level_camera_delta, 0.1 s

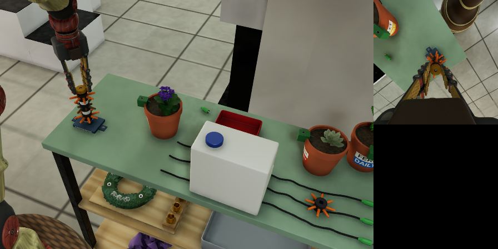R -332 742 918, 0 100 -1, -84 -1 -54, 31. Base. Camera 914, 1 70 71, 100 -1 0

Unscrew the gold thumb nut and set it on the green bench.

R500500499501483500470 B500500500
